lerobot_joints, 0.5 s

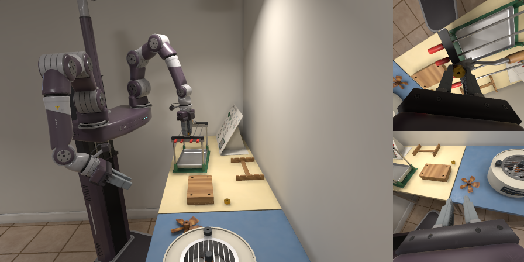R joints 64 23 57 88 -113 -54 -166, 330 -360 218, 58 50 -64, 65 -76 0, 26. L joints -6 6 47 106 -1 20 -13, 355 159 243, 1 0 -100, 33 94 1, 27. Torso joints 858. Base. Camera 836 -962 631, -34 89 -30, 94 34 -5
{"right_j1.pos": 63.7, "right_j2.pos": 23.0, "right_j3.pos": 57.0, "right_j4.pos": 88.4, "right_j5.pos": -112.7, "right_j6.pos": -53.7, "right_j7.pos": -166.1, "right_grip.pos": 28, "left_j1.pos": -5.8, "left_j2.pos": 5.6, "left_j3.pos": 47.3, "left_j4.pos": 106.1, "left_j5.pos": -0.8, "left_j6.pos": 20.3, "left_j7.pos": -12.7, "left_grip.pos": 29, "t1.pos": 858.2, "forward.pos": 0.0, "left.pos": 0.0, "turn_left.pos": 0.0}

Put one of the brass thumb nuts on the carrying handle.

{"right_j1.pos": 63.7, "right_j2.pos": 23.0, "right_j3.pos": 57.0, "right_j4.pos": 88.4, "right_j5.pos": -112.7, "right_j6.pos": -53.7, "right_j7.pos": -166.1, "right_grip.pos": 28, "left_j1.pos": -6.0, "left_j2.pos": 6.5, "left_j3.pos": 45.9, "left_j4.pos": 107.2, "left_j5.pos": -1.7, "left_j6.pos": 19.9, "left_j7.pos": -73.4, "left_grip.pos": 0, "t1.pos": 858.1, "forward.pos": -0.1, "left.pos": 0.1, "turn_left.pos": 0.0}
